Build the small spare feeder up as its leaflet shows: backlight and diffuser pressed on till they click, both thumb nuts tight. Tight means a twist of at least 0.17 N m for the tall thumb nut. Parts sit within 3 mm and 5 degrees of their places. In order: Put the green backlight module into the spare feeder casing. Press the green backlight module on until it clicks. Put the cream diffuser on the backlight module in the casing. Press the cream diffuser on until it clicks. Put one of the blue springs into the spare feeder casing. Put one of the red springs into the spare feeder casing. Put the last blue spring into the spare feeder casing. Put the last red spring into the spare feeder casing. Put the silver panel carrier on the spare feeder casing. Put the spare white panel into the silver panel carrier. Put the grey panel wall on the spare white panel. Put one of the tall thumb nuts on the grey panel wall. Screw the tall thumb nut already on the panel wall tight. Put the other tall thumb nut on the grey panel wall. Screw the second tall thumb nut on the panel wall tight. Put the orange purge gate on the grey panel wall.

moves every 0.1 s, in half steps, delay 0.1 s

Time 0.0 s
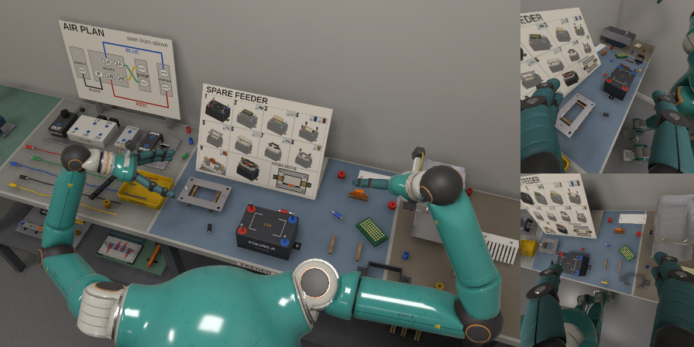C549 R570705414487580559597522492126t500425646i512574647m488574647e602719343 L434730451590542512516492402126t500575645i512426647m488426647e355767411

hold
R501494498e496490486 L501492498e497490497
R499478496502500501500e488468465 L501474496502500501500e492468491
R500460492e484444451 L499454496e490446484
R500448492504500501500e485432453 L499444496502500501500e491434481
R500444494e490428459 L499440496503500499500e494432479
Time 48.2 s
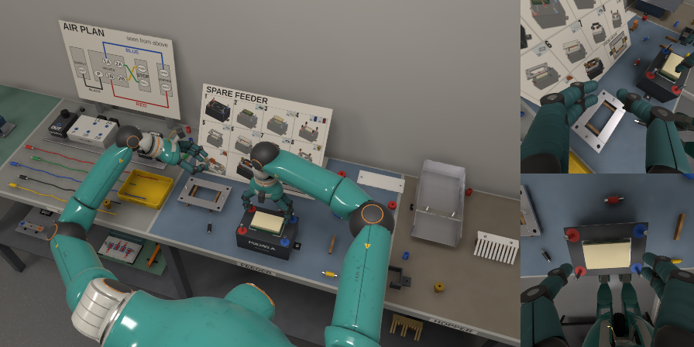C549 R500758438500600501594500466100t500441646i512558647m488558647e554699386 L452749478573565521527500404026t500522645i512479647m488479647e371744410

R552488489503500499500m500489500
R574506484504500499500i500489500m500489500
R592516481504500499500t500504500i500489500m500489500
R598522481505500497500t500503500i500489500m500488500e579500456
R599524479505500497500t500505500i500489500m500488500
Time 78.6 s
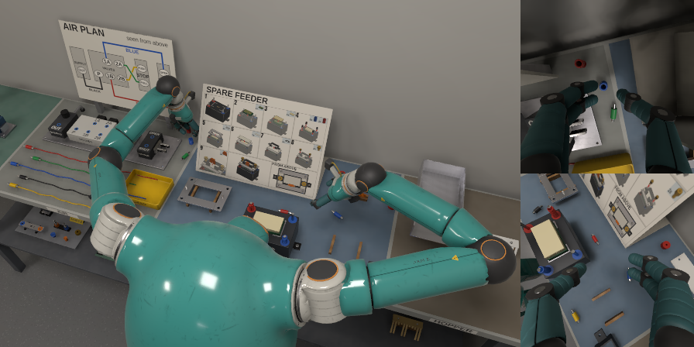C549 R545751445464581545574496567059t500461645i512538646m488538646e607697357 L433777538512598518583500444026t500522645i512479647m488479647e385737468

R598492489508512513500
R589492490507510513500
R574494492506510508500
R556496495505508506500
R530498497503504503500
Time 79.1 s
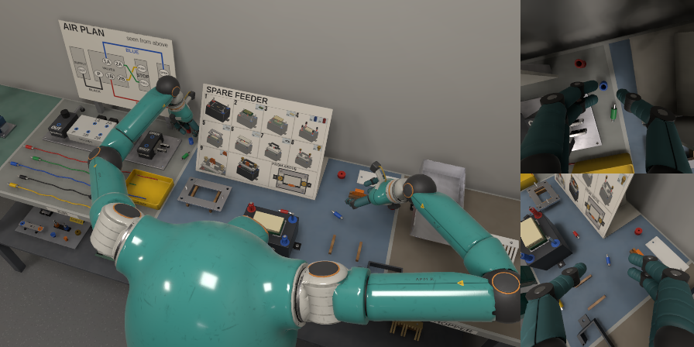C549 R566749443461575554581499559059t500461645i512538646m488538646e605691342 L433777538512598518583500444026t500522645i512479647m488479647e385737468

R511500499
hold
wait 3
R498500499
R496500499
hold
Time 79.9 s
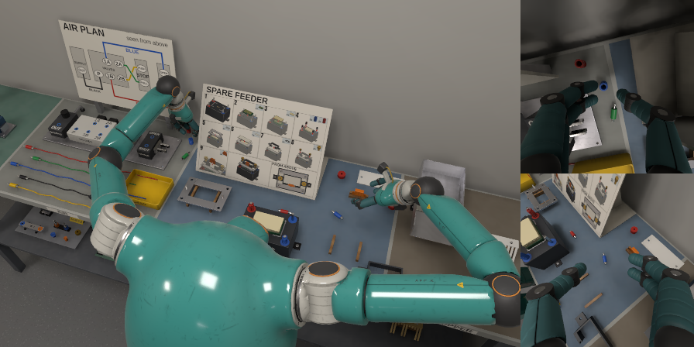C549 R568749443461574555581500559059t500461645i512538646m488538646e604690340 L433777538512598518583500444026t500522645i512479647m488479647e385737468

hold
hold
L499514502
L499530504
L499542504497498501500
L499542504
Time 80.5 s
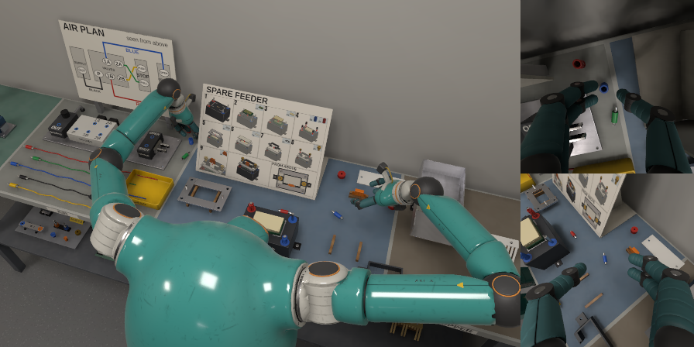C549 R568749443461574555581500559059t500461645i512538646m488538646e604690339 L433781539512598517583500444026t500522645i512479647m488479647e386739467

L500536500500500500500
L500526500
L500514500
hold
hold
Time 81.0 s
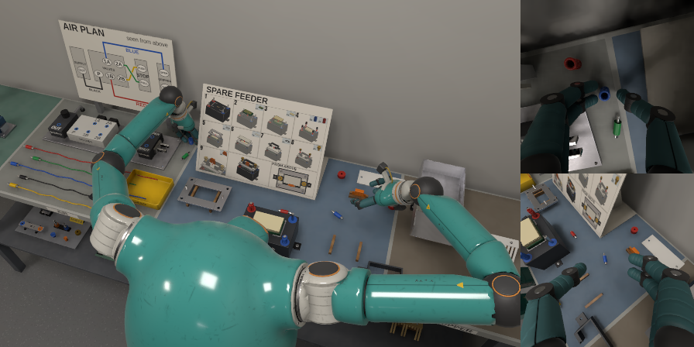C549 R568749443461574555581499559059t500461645i512538646m488538646e604690339 L433788539511598517583500444026t500522645i512479647m488479647e386741467

hold
Lt500496500i500505500m500505500
hold
Lt500496500i500505500m500505500
Lt500496500i500505500m500505500
Lt500496500i500505500m500505500
Lt500496500i500505500m500505500
